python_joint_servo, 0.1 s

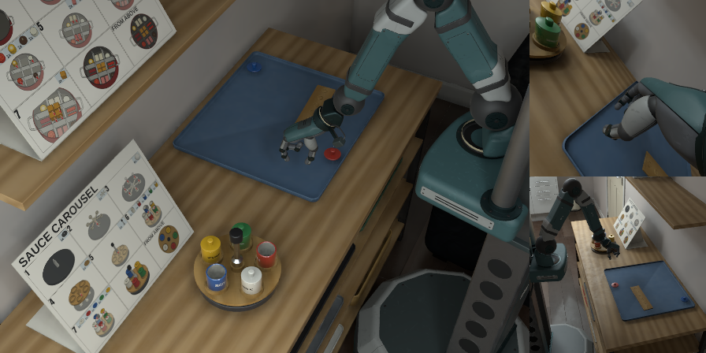R joints -26 27 135 -19 0, 453 213 123, 0 1 -100, 90 44 1, 23, tips 15 21 124, 15 74 125, 6 43 74. Torso joints 666. Base. Camera -294 1330 1473, 42 -55 -73, -79 -61 0
arm.servo_j([-0.462, 0.468, 2.357, -0.335, 0.005])
arm.gripper.move(0.023)
arm.move_thumb(0.015, 0.021, 0.124)
arm.move_index(0.015, 0.074, 0.125)
arm.move_middle(0.006, 0.043, 0.074)
torso.move(0.666)
base.move(0.000, 0.000, 0.000)

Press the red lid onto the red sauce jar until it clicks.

arm.servo_j([-0.344, 0.470, 2.427, -0.399, 0.000])
arm.move_index(0.015, 0.073, 0.125)
arm.move_middle(0.007, 0.043, 0.074)
